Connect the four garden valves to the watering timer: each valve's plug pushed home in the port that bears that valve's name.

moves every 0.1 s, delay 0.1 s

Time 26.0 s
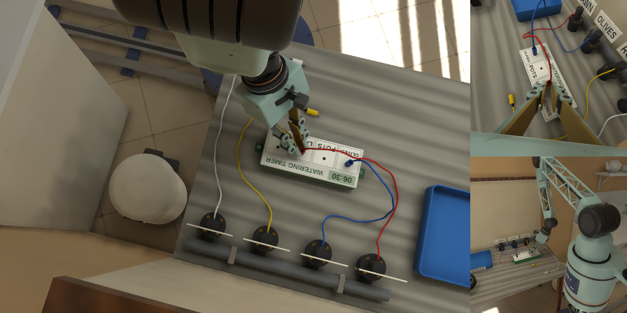C579 R539746307536586465430500428013e501562296

hold
R500500500
hold
hold
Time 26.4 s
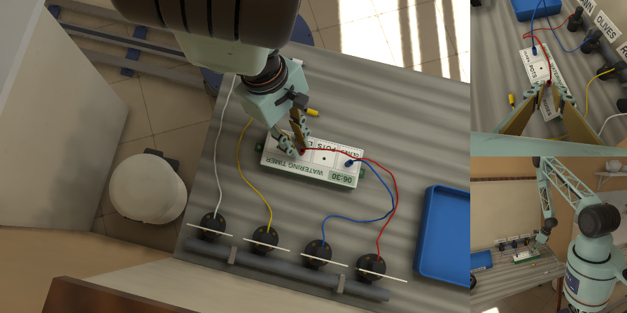C579 R539745307536586465430500428023e500562296

hold
R498496502500500500510
R496491504
R494485506
R492482507501501500500
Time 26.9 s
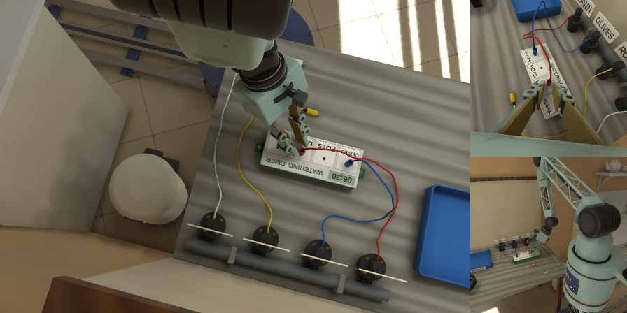C579 R538742308536586465430500428033e499558298

R488482507504507501500
R485483505508513503500
R483485503510516505500
R483485501511517506500
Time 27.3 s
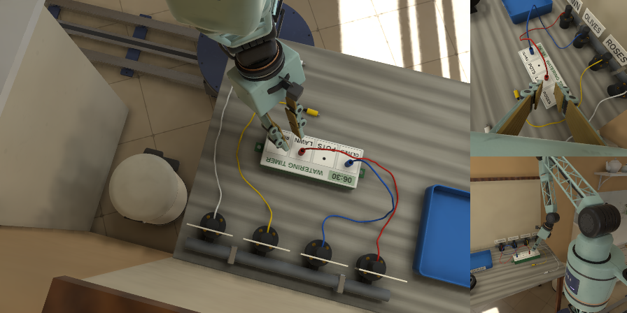C579 R532735310528590467420503440033e501546304

R483486499511517506500
R483486497511517507500
R483486495511517507500
R484487495510517508500
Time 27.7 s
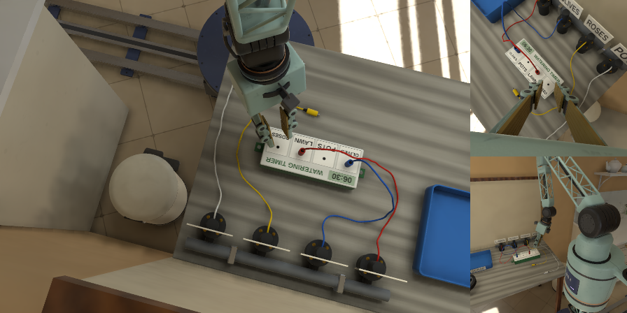C579 R524729310515596476408505461033e509531311

R485487494510517507500
R487488494511517507500
R488488493511517506500
R491489493510516505500
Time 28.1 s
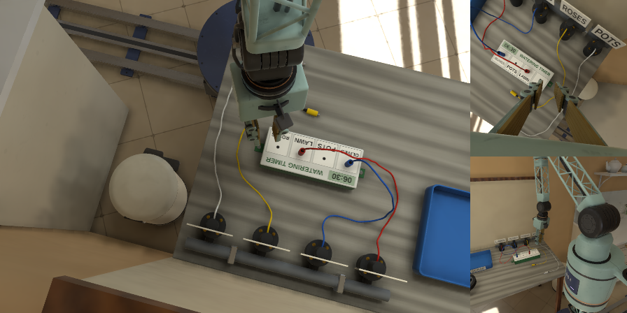C579 R518724307503599488401501485033e516522317

R495493495507512503500
R498496497504506501500
R499499498502503500500
R499499499502503500500
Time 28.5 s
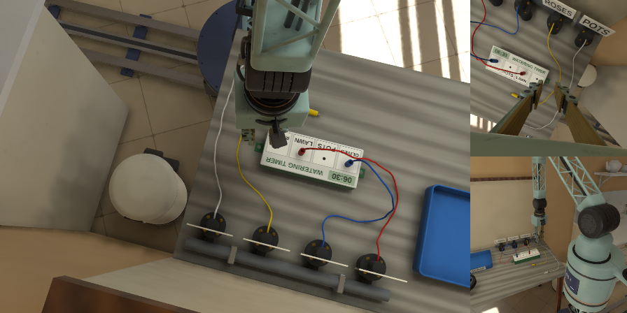C579 R517722306500600496400500497033e518520319

R497499500502503500500
R497499499501503500500
R497499499501503500500
R500499499502503500500
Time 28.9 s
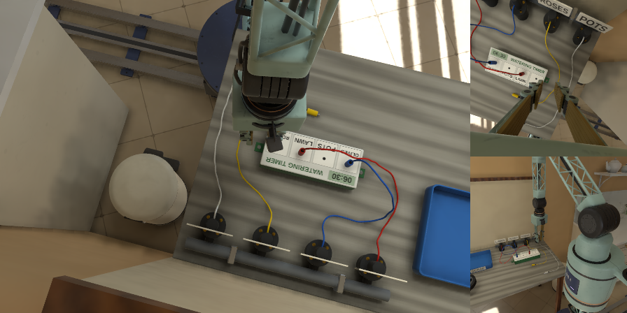C579 R516722306500600498400500501033e517520319

R501499499502502499500
R501499499501502499500
R500499499501503499500
R499499499501503499500
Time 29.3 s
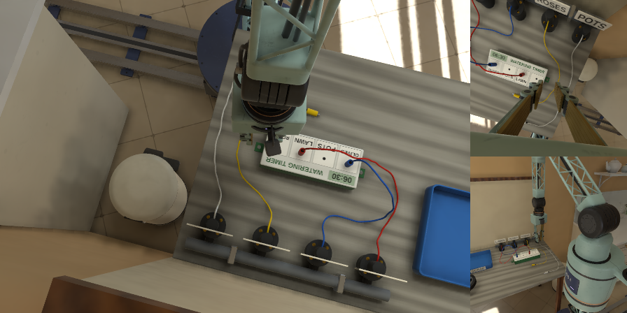C579 R516721305500600500400500505033e518519320

R498499500503506497500
R497498500506511495500
R498498501508515493500
R500501502508516491500
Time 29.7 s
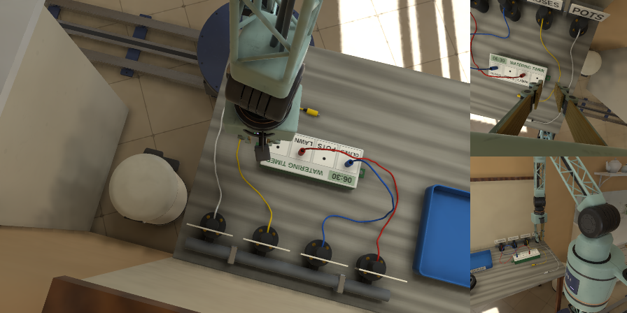C579 R515720306506600507402505519033e513520320

R502504506507516490500
R502506507506517489500
R504508509506517489500
R505510510506517489500
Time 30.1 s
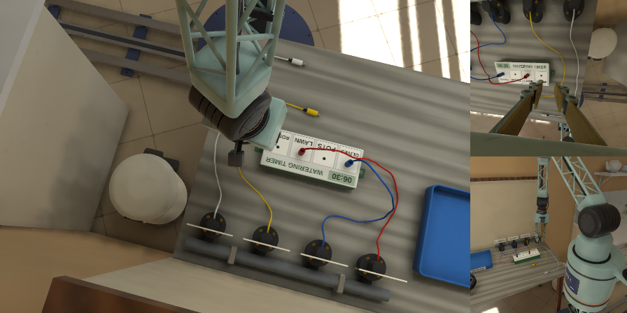C579 R517723309522597513411515543033e502525317

R506512511506516489500
R506513513506517489500
R507514514505517490500
R508514515505517490500
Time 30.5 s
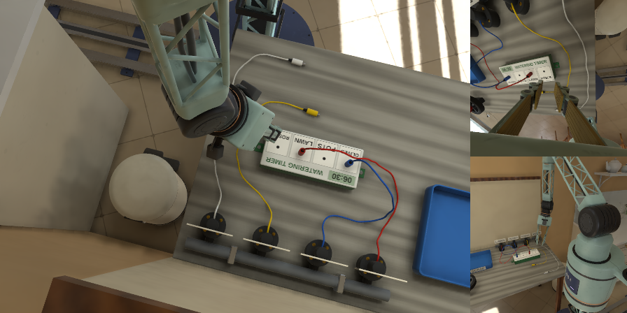C579 R519728313539591514426521564033e491534314

R509515515506517489500
R509515515506516489500
R510516516506516489500
R512515517505517489500
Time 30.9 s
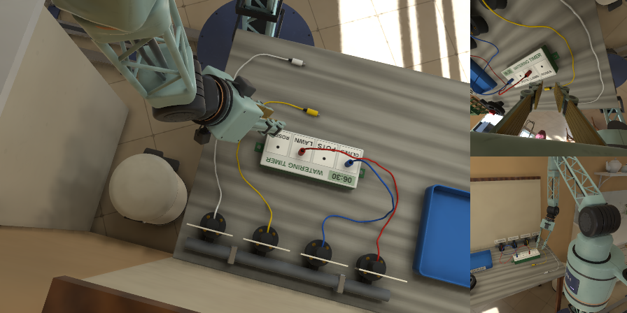C579 R523734320554584510447524581033e478546311

R512516516506517489500
R512515516506517489500
R512515516506516489500
R511515516505517489500
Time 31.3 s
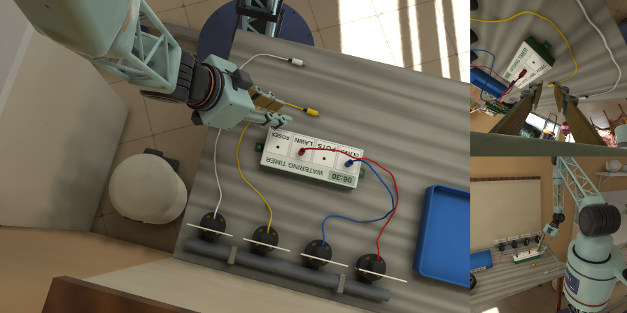C579 R529741326567574502472522593033e464561309

R511514516506517490500
R511513515506517490500
R511512514506516490500
R510512513506516490500
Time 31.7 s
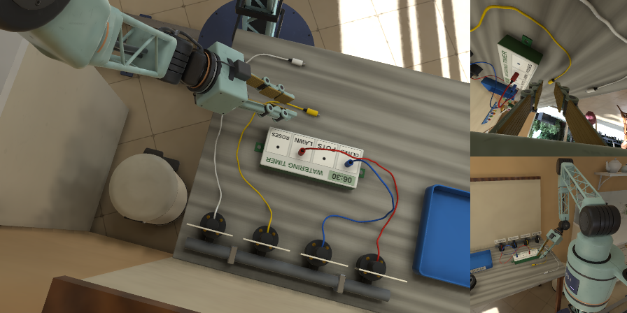C579 R533746332576564491498516599033e451580309

R509510512506517490500
R508508511505517490500
R506507509505517489500
R505505506506516489500
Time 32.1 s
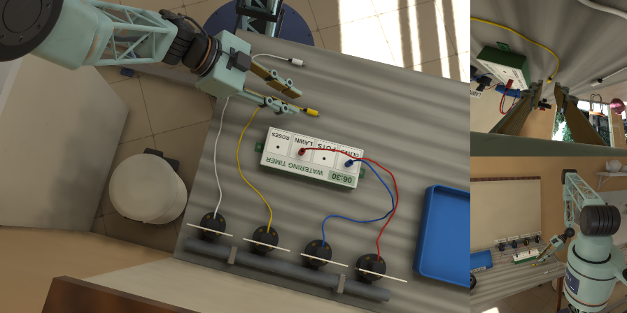C579 R536750336581555477524506597033e437599312

R504503505505513492500
hold
hold
hold
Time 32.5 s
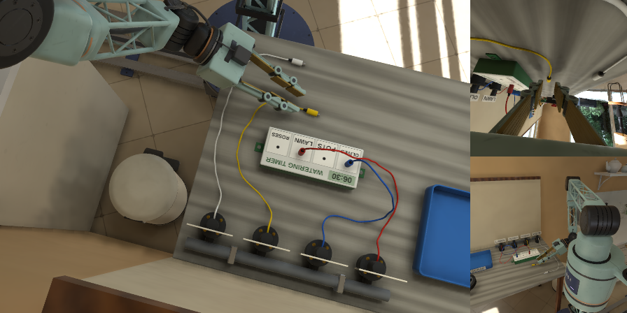C579 R537751338581550469535500594033e432607315

R509506496
R518512493500499499500
R522515491
R519512493
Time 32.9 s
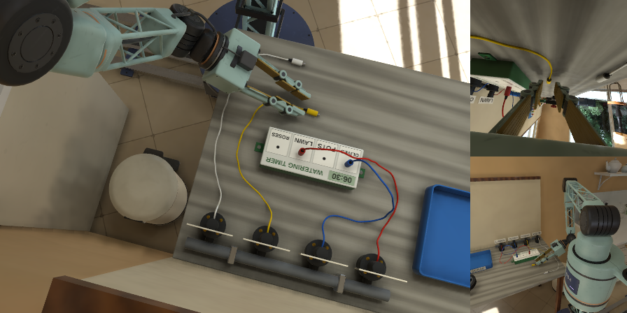C579 R543755335582549471534500594033e440612309

R514508495
R509506496
R504502498
hold
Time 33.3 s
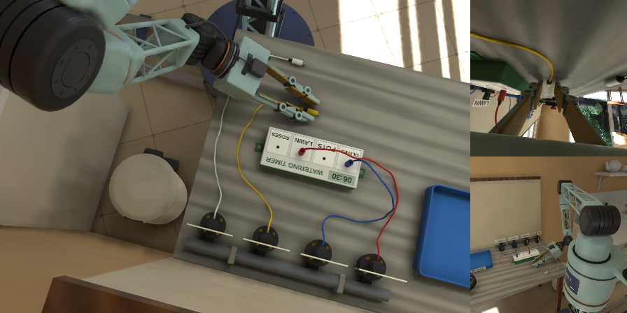C579 R548757334582549471534500594033e446616305

R500500500
hold
R500500500500500500466
hold
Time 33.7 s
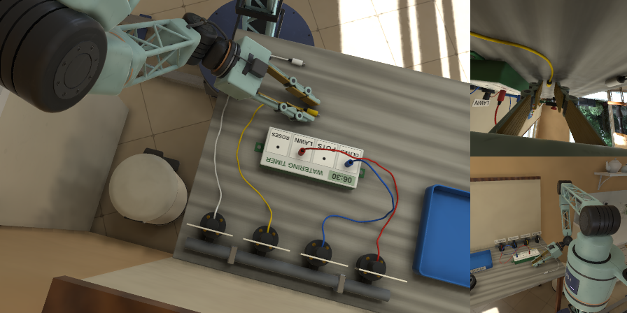C579 R548757334582549470534500594033e446616305

hold
hold
hold
hold
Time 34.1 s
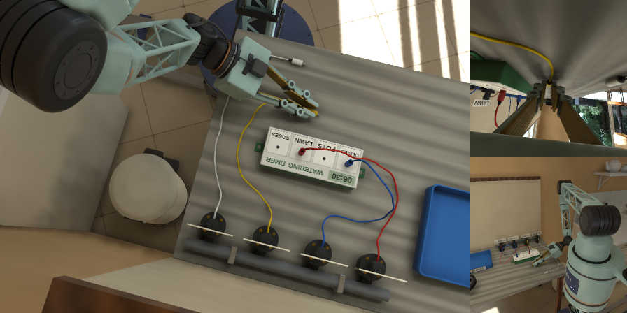C579 R548757334582549470534500594013e446616305

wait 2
R500496500
R500492500500499501500
R498489499501496503500
R497488497502492506500
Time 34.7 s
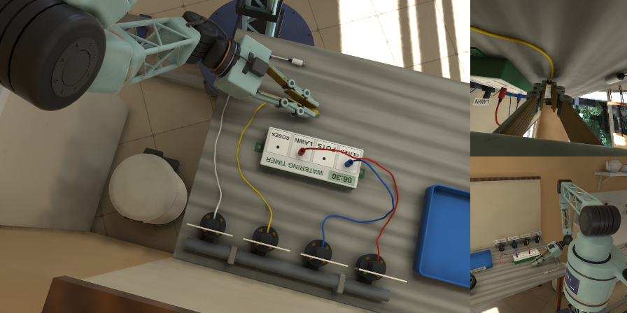C579 R547755333581551472533500595013e447611304

R497488496504488509500
R496489494504486512500
R495489493504485514500
R494489493504485515500
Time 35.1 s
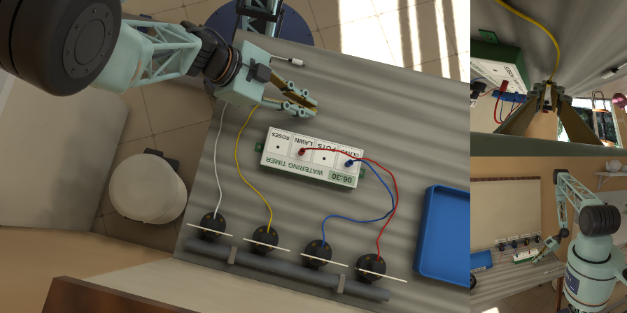C579 R545750331577563488515500599013e461587301

R493489492504485516500
R493490492504485516500
R493490492503486516500
R493490492502487517500
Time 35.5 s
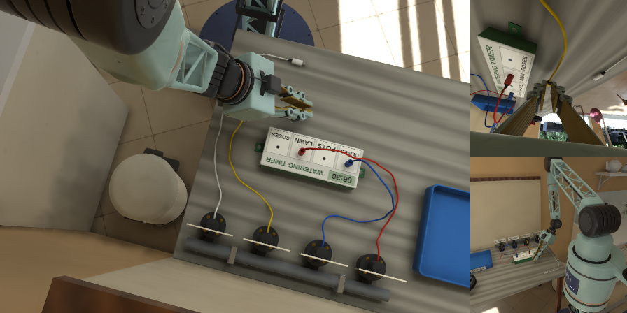C579 R542746328563578506496496600013e482564300

R492490492501487518500
R492491492500487518500
R493492492499487518500
R493492492499487518500
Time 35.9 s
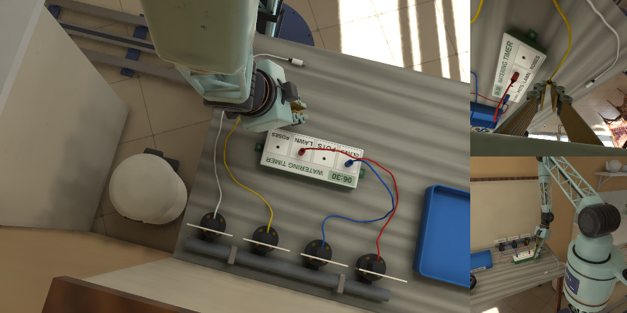C579 R539742325541590515479493598013e502548302

R493493492498488518500
R492493492497488518500
R493494493496488518500
R494494493495489518500
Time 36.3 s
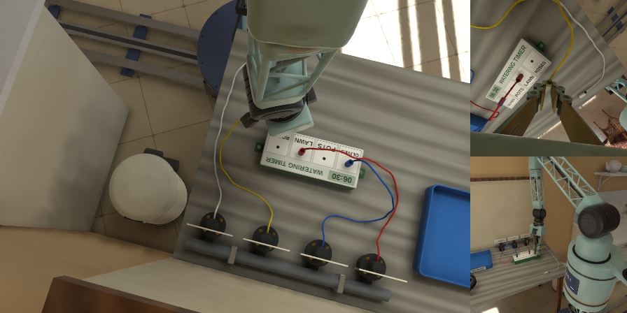C579 R536739322517597516465491593013e521539305

R496497495496492514500
R498498497498495509500
R498499500499497505500
R498499500499497504500
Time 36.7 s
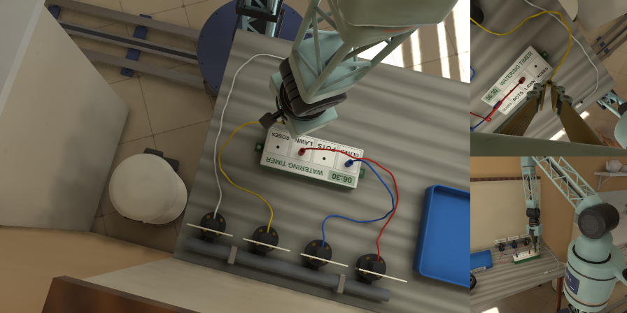C579 R535738321502599513459489591013e533536307

R498499499499497504500
R499501500499497504500
R499498494497497504500
R498501502498498504500
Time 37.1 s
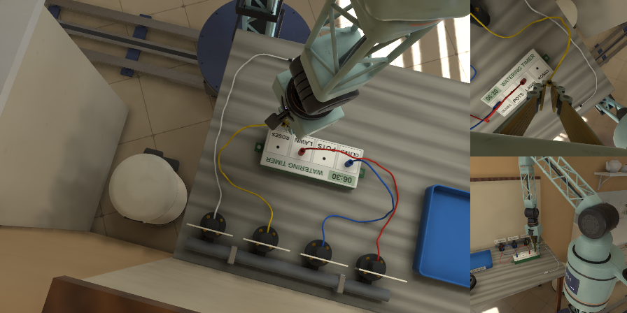C579 R534738320496599511456488589013e538535307

R497498498496495507500
R496495486491492511500
R495503506493490514500
R496495489489487515500
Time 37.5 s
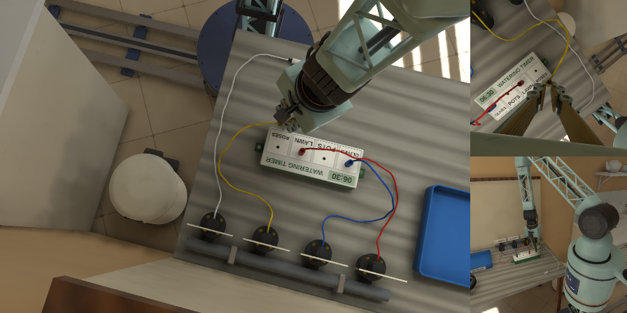C579 R532736318484599502448490585013e547535308

R495500494489489514500
R497501493489489513500
R498502493489490510500
R499503492489491509500
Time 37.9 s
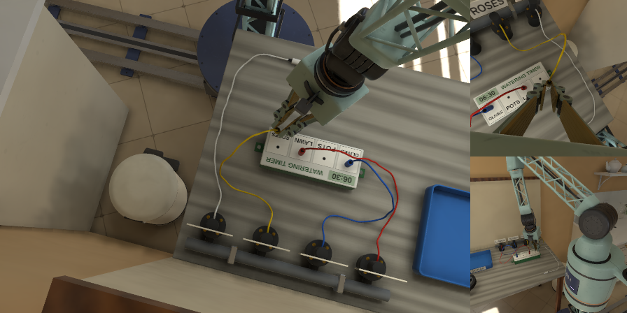C579 R531737315469594484437493578013e562542307

R500504492490492506500
R501505492491493505500
R503507492492494503500
R504508492493495502500
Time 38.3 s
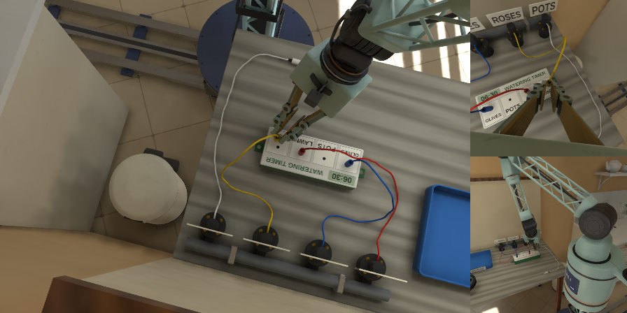C579 R531739312466589469430498571013e570551304

R503506494
R502503497498499500500
hold
R500500500
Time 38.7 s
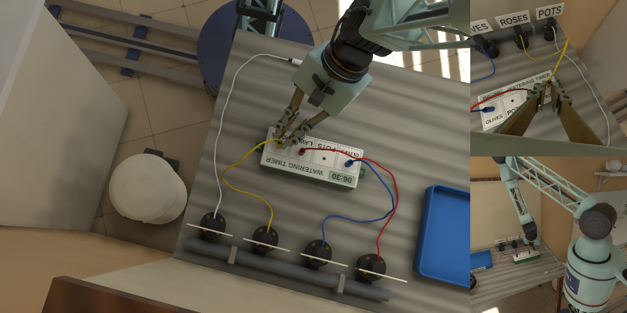C579 R532740310466587464428500570013e572556302

hold
R500503501
R500506501499500501500
R501509501
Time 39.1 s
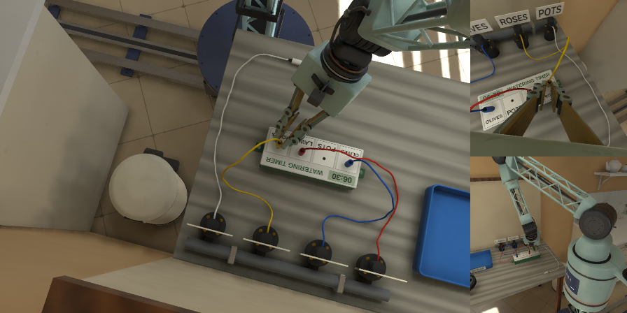C579 R532741311466587464428500570013e573557301

R501509500
R500509500
R500509500
R500510500
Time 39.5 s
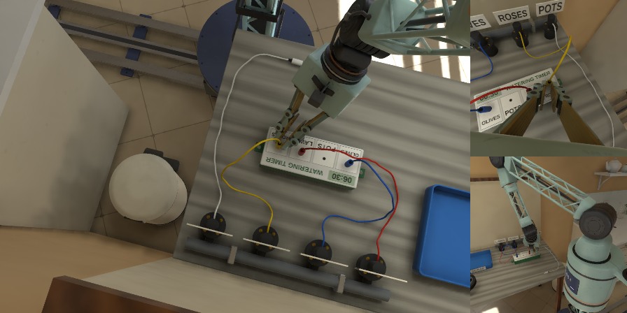C579 R532744311465586463428501570013e575562300

R500511500
R500511500
hold
hold
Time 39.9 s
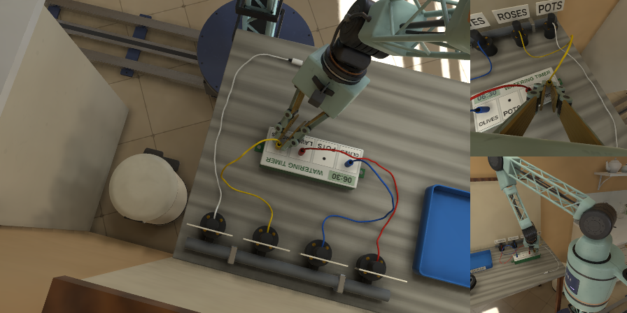C579 R532746311464585462428501570013e577565299

R500503501
R500499501
hold
hold
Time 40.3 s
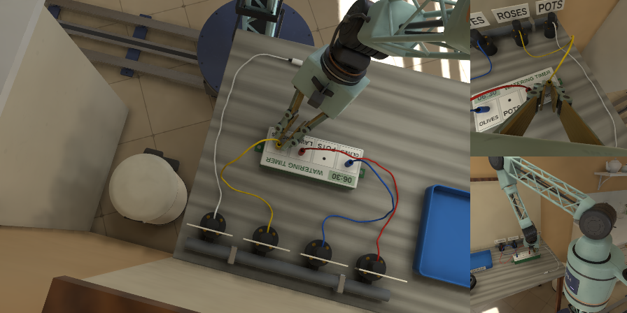C579 R532746311465586464428500570013e575563299

R500499501501500500510
hold
hold
hold
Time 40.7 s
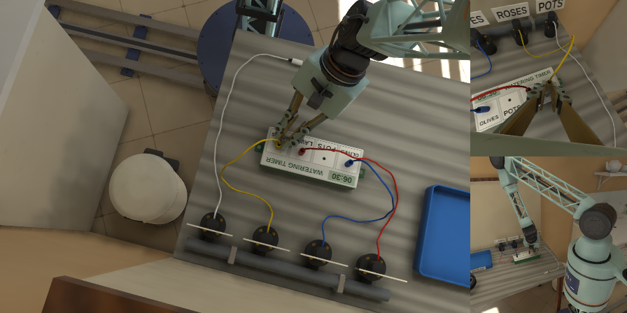C579 R532746311465587464428500570022e574562300

hold
hold
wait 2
R501496502500500500510
R503491504
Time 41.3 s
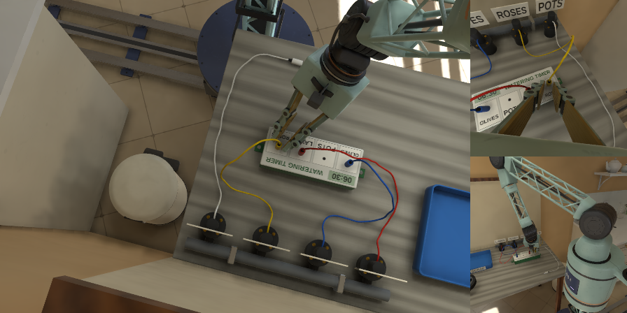C579 R532745311465587464428500570023e575562300

R506485506
R508482507
R507483509502502500500
R505487511504504499500
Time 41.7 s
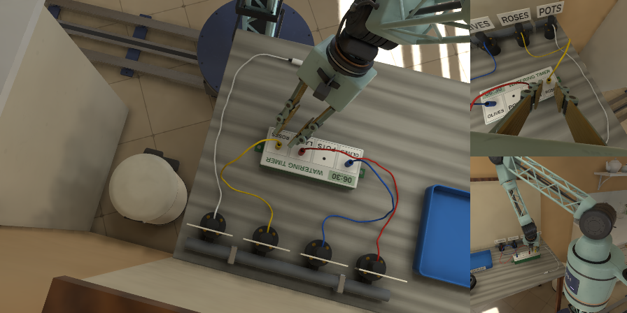C579 R535738314465587465429500570033e578554305

R502490512507506497500
R500492513509507496500
R498494513511509495500
R498497514512510493500
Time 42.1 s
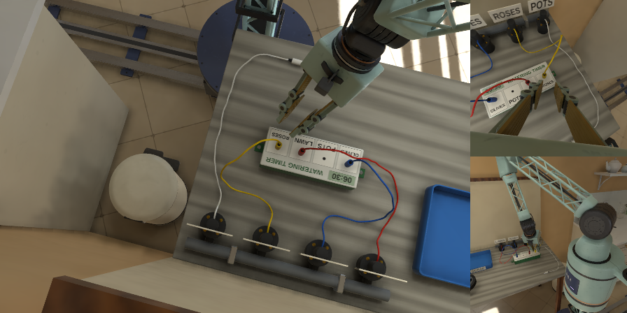C579 R535735319466591478436495577033e573543309

R497498515513510491500
R496499514513510489500
R495500515514511488500
R494501515513511487500
